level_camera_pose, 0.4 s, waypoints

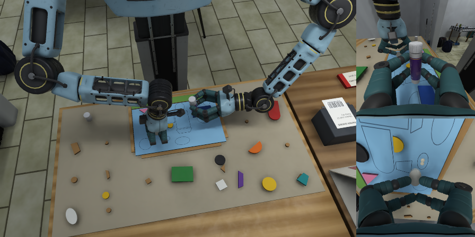R -101 768 389, -18 98 -4, 29 2 -96, 11, tips 19 -14 109, 19 13 109, -19 7 108, -19 -6 108. L 41 713 464, -98 18 1, 1 0 100, 16, tips 19 16 130, 19 -16 130, -19 -16 130, -19 16 130. Base. Camera 805, -2 86 50, 100 2 0
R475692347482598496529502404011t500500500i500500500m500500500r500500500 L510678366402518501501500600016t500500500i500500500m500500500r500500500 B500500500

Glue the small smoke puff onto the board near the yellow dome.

R479694345481598497516500401000t500502499i500496498m500497499r500501499 L510678366402518501501500600001t500479491i499535478m499536476r499463475
